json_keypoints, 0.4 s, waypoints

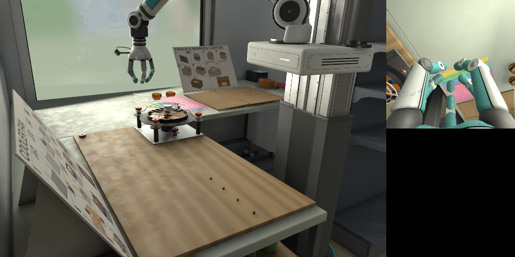R 518 -427 989, 1 0 -100, -93 -37 -1, 35, tips 0 -26 147, 24 -8 146, 15 21 147, -15 20 146, -24 -8 147. Base. Camera 782 948 1243, -33 -88 -33, -94 35 1
{"arm": {"points": [516.7, -426.9, 1109.2, 543.2, -417.1, 989.4, 492.2, -437.5, 989.0], "thumb": [0.0, -25.6, 146.8], "index": [23.7, -8.1, 146.2], "middle": [14.8, 20.8, 146.5], "ring": [-14.8, 20.4, 146.3], "little": [-23.8, -7.5, 146.7]}, "base": [0.0, 0.0, 0.000]}

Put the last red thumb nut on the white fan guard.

{"arm": {"points": [606.7, -340.2, 1090.5, 627.8, -320.9, 970.8, 590.9, -361.5, 970.3], "thumb": [0.0, -25.0, 146.7], "index": [23.8, -8.2, 146.2], "middle": [14.8, 21.0, 146.5], "ring": [-14.8, 20.5, 146.3], "little": [-23.9, -7.6, 146.7]}, "base": [-0.1, 0.3, 0.000]}
